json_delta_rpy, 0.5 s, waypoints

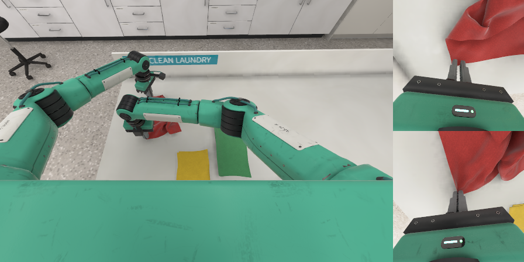R 479 236 823, 0 0 -100, 2 -100 0, 2. L 715 247 829, -1 1 -100, -95 30 1, 8. Base. Head 0 60. Camera 123 3 1492, 49 0 -87, 0 -100 0

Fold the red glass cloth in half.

{"right": {"position": {"x": -0.1, "y": 0.0, "z": 0.0}, "grip": 0.00}, "left": {"position": {"x": -4.9, "y": -7.1, "z": 14.3}, "rotation": {"roll": 0.0, "pitch": -0.3, "yaw": 20.5}, "grip": 0.16}, "base": {"forward": -0.1, "left": 0.2, "turn_left": 0.0}, "head": {"pan": 0.0, "tilt": -0.1}}
